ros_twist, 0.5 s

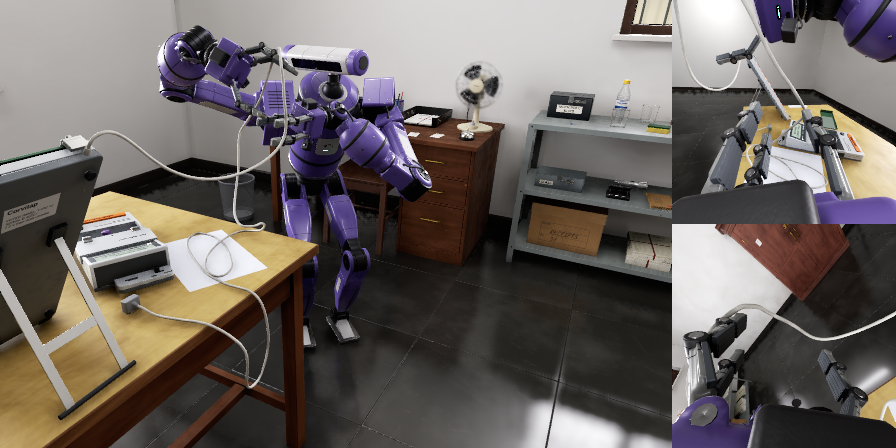R 715 -296 1216, 70 62 -34, 8 -55 -83, 108. L 519 -277 1093, 52 -85 1, -82 -50 29, 55. Camera 1815 -474 1376, -88 26 -40, 28 96 1

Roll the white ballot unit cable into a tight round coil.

right_twist: {linear: {x: 0.000, y: 0.000, z: 0.000}, angular: {x: 0.00, y: 0.00, z: 0.00}}
right_gripper: {position: 0.108}
left_twist: {linear: {x: -0.015, y: -0.036, z: 0.050}, angular: {x: -0.38, y: 0.47, z: 0.14}}
left_gripper: {position: 0.044}
